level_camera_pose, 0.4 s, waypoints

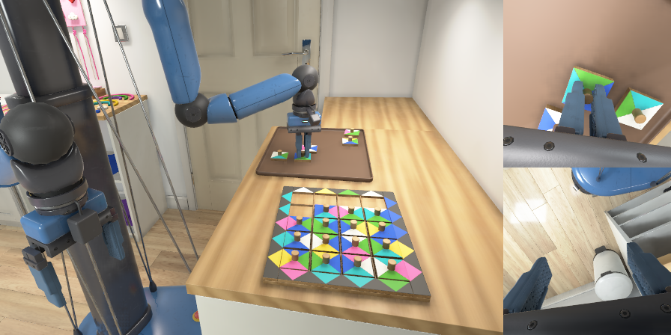R -266 346 373, 0 100 0, 49 0 87, 94. L 137 405 915, -1 100 0, -100 -1 0, 13. Base. Camera 430, -2 44 90, 100 5 0
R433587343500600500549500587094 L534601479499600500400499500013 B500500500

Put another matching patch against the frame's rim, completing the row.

L534600479499600500400499500007
